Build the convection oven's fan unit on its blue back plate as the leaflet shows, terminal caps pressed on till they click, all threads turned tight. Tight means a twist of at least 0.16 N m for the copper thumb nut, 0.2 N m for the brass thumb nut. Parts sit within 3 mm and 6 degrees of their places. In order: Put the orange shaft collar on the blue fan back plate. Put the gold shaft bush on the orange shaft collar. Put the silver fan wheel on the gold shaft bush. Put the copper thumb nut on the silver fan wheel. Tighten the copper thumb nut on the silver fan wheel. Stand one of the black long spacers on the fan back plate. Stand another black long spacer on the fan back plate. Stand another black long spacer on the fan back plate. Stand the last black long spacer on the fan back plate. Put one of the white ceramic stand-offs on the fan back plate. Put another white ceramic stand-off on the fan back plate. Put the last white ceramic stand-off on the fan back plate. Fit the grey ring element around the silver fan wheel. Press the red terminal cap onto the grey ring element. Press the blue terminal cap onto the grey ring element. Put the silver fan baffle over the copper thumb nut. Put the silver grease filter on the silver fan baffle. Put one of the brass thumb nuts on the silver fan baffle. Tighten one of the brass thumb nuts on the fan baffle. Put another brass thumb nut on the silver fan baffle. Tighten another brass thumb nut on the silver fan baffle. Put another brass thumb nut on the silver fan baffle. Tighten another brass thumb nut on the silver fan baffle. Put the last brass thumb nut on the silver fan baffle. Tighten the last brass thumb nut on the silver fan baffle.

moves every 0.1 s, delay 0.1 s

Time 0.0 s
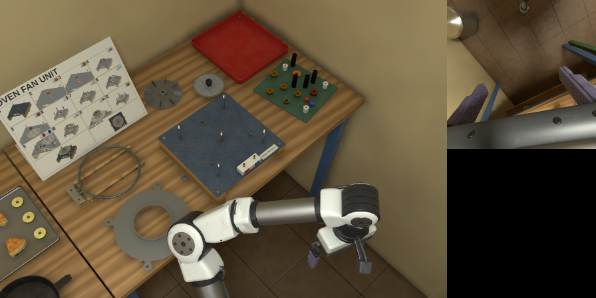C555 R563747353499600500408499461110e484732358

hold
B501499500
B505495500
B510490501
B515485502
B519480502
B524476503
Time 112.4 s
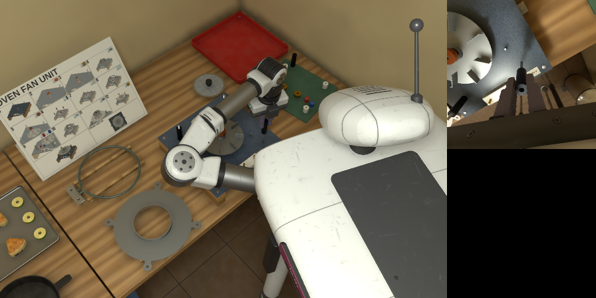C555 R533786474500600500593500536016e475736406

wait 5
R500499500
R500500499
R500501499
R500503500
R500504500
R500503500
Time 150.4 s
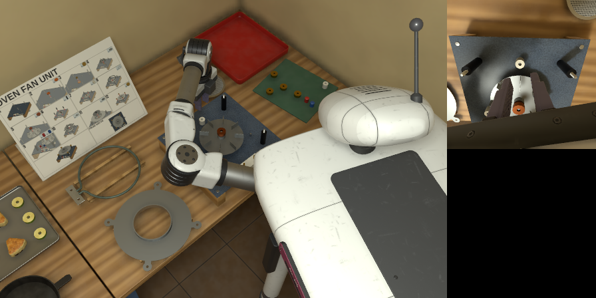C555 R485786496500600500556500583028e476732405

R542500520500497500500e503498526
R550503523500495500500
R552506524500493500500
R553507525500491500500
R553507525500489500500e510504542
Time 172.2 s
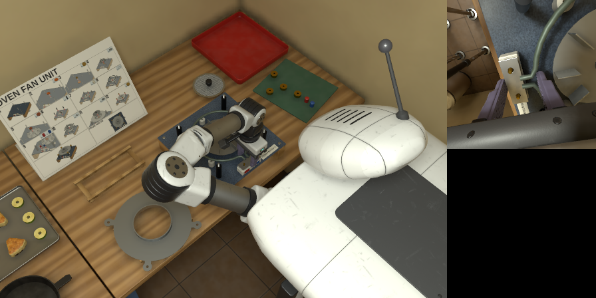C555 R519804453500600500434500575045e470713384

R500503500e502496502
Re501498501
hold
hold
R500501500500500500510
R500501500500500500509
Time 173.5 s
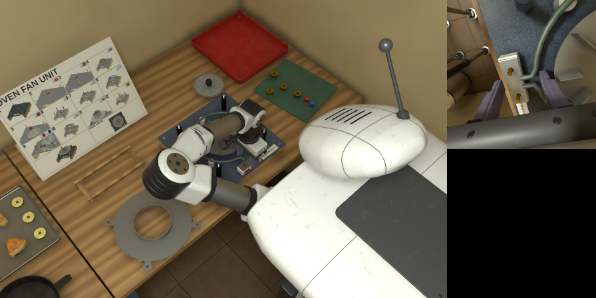C555 R519805453500600500434500575054e470712385

R501480501500500500472e494511492
R505467506500501500500e493512497
R510460514500503500500e493512510
R519463525500508500500e491518533
R527472535500513500500e495518553
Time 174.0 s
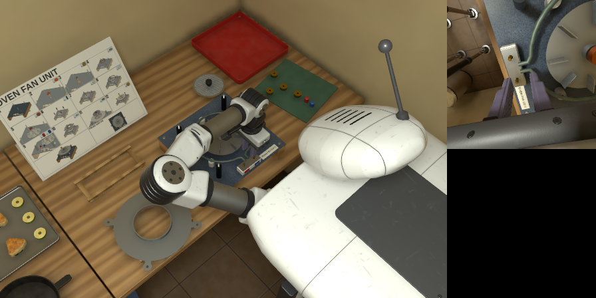C555 R521793456500600500435500576026e468716385

R532483542499518500500e504510564
R534491545500521500500e509514568
R535498546500523500500e512521568
R535504546500523500500e517520564
R535508546500523500500e523515558
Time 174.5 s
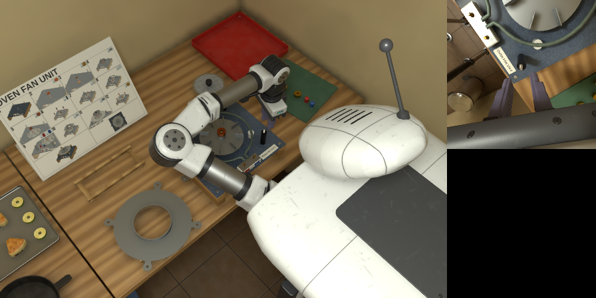C555 R537784477500600500462500593026e470725416

R534510545501523500500e527512553
R534513545501523500500e529513549
R533515545501523500500e531515546
R533517544501524500500
R532519544501524500500
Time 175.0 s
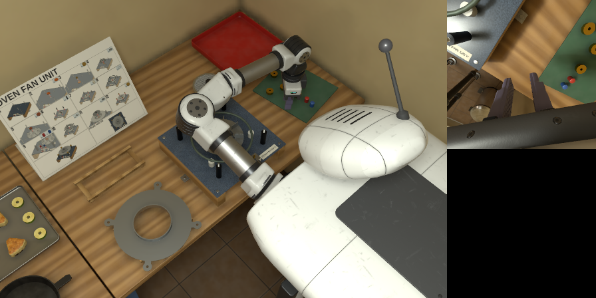C555 R554790500500600499502501600026e484732443

R532521543501523500500
R531523543501522500500
R530527541501518500500
R528530538501514500500
R521531529501509499500
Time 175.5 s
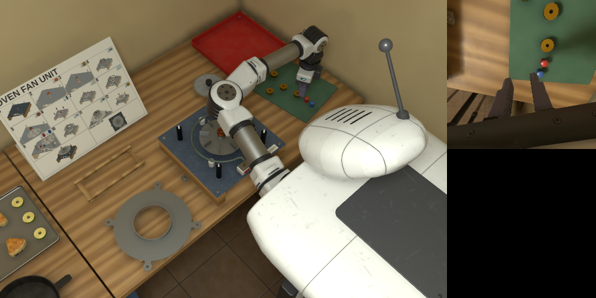C555 R570801521499600499540501592026e503741462

R512530519
R504524509501501500500
R501517503
R500509501
hold
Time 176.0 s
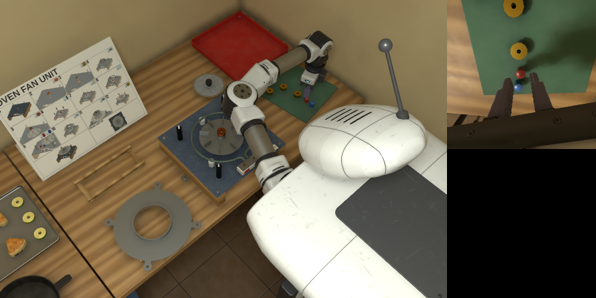C555 R577814530500600500548501588026e512749468

hold
hold
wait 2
R500508499
R500516499
R500519499
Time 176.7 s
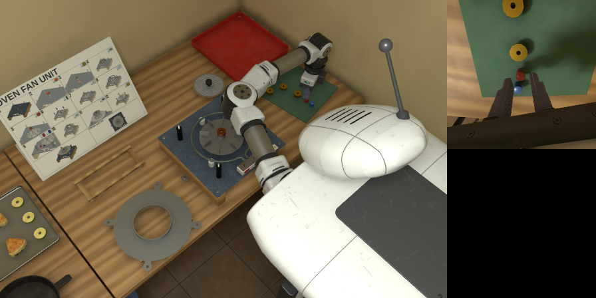C555 R577816530500600500548500588026e511750468

R500514500
R500508499
hold
hold
R500500500500500500473
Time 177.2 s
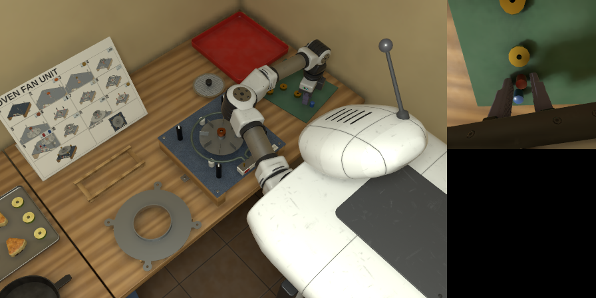C555 R577822530500600500548500588026e511753468

hold
hold
hold
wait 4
R500492500
R499482499
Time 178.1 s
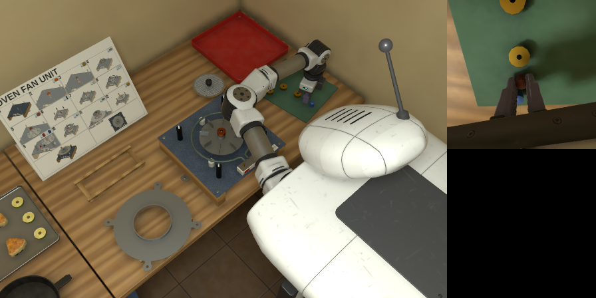C555 R577822530500600500548500588014e511753468

R493470492
R487464483
R480462473500502500500e471481482
R476466467500503500500
R472470463499505500500
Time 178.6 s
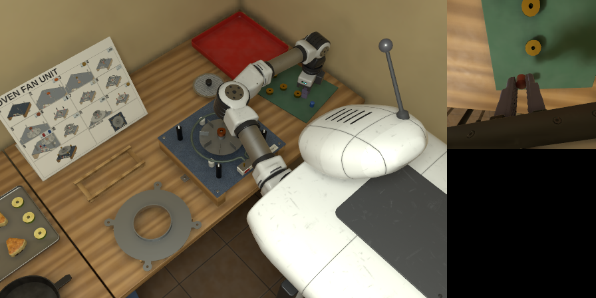C555 R572808524500600501549500587014e504745463

R471473461499506500500
R470476460499506500500
R470479459499506500500
R470481458499506500500
R469482457499506500500e466496461
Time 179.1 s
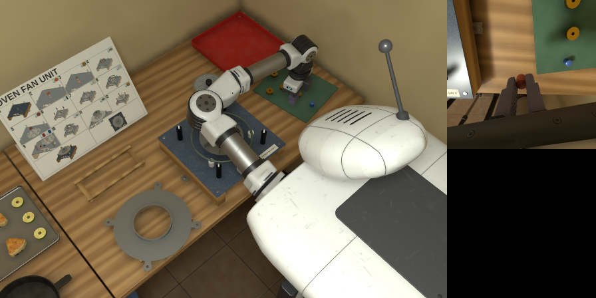C555 R557794504500600500557500582014e486737448

R468483457499506500500e468497459
R468485457500506500500e470498456
R468487456500506500500
R468489456499506500500
R468491456499506500500
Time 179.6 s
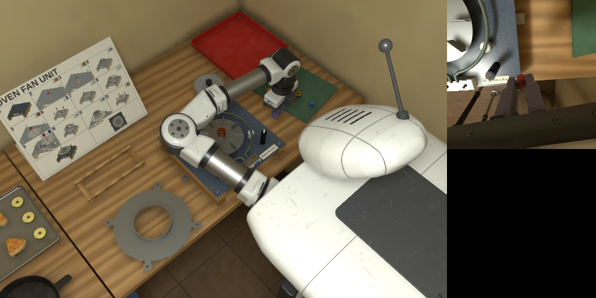C555 R543787484500600501564499577014e470735426

R467493456499507500500
R467496455499506500500e480515444
R467500455499505500500
R469508458500504500500e489512438
R472516463500504500500e495505438
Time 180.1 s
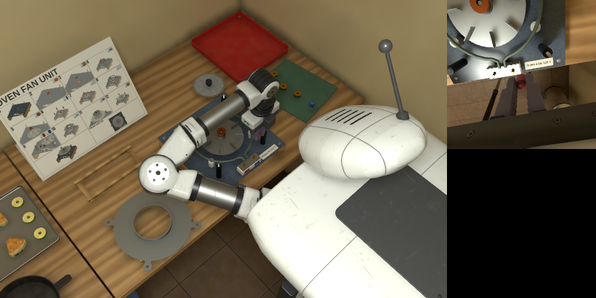C555 R525783459500600500572500569014e460740398

R481524474e499506456
R490528487e499512478
R497524496e498514494
R499516499e499510499
R500507500
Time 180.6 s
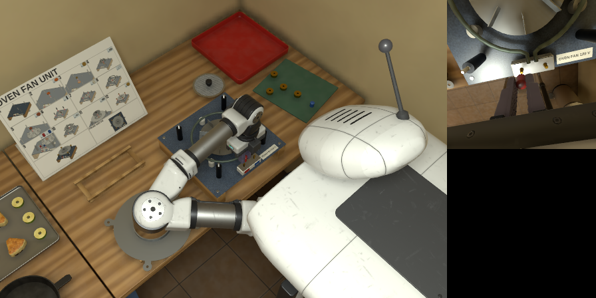C555 R517794447500600500575500566014e458745379

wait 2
R500500500
hold
R500501500
R500504501
R500506501
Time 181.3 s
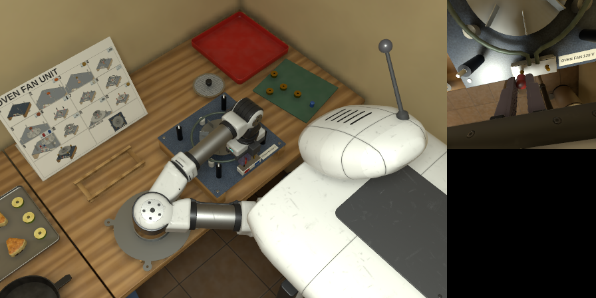C555 R517797447500600500575500566014e458746379

R500506500
R500506500
R500506500
R500506500
R500505500
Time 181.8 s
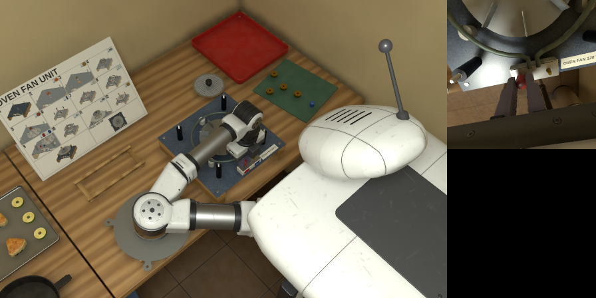C555 R517800448500600500575500566014e458748379

R500505500
R500506500
R500506500
R500506500
R500507500
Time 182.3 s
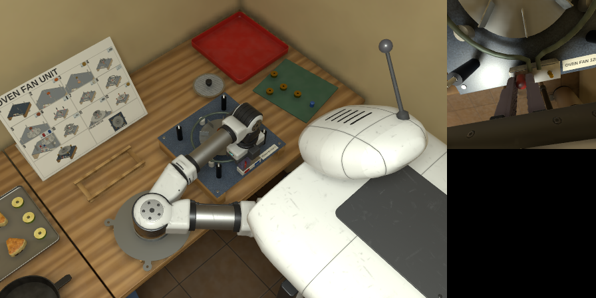C555 R517802448500600500575500566014e458749379

hold
R500500500
hold
hold
hold
